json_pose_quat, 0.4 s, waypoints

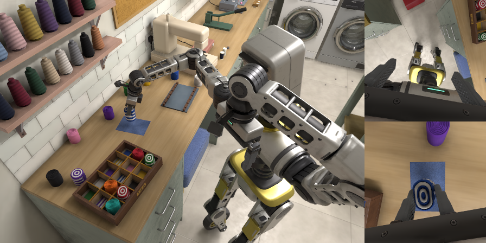R 351 -579 113, 25 -16 -95, -52 -85 1, 36. L 267 83 482, 0 0 -100, 0 -100 0, 110. Base. Camera 582 379 993, -34 -61 -71, -88 48 1
{"right": {"position": [0.351, -0.579, 0.113], "rotation": [0.044, 0.952, -0.266, 0.144], "gripper": 0.036}, "left": {"position": [0.267, 0.083, 0.482], "rotation": [0.000, 1.000, 0.000, 0.000], "gripper": 0.110}, "base": [0.000, 0.000, 0.000]}

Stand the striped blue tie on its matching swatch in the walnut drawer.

{"right": {"position": [0.399, -0.488, 0.125], "rotation": [0.034, 0.963, -0.223, 0.148], "gripper": 0.035}}
